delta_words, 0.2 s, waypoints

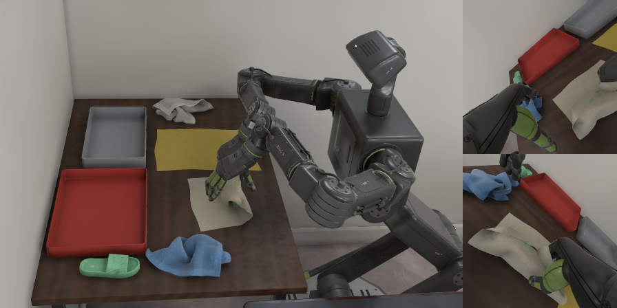R 66 1072 1453, 14 99 0, -97 14 -22, 20, tips 17 22 126, 21 59 126, 3 55 126, -13 52 123, -27 51 110. L 57 984 1279, 10 100 1, 99 -10 11, 96, tips 15 10 124, 21 -104 125, 4 -104 125, -12 -105 122, -27 -99 105. Base. Camera 1935, 3 56 83, 100 -6 0

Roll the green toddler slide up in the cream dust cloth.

R down 2 tipaway 1 tipright 5 close 14t499518496i499493497m501496498r501497499l499502500 L right 0 tipright 1 close 1t500500501i500500500m500500500r499501500l499498499 B500500500
